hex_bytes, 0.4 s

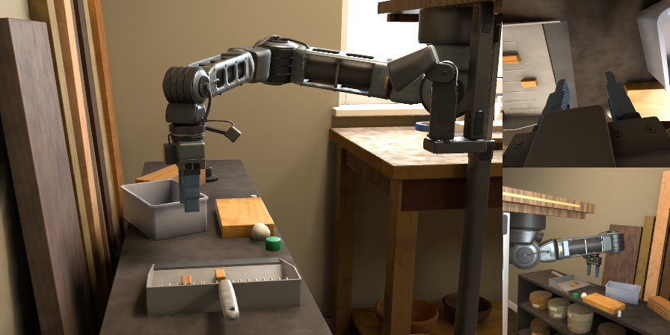R -121 308 1076, 0 100 0, -26 0 97, 52. Camera 422, 0 22 98, 100 0 0

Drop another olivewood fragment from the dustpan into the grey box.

70935E89A7EC7FB8FE72E
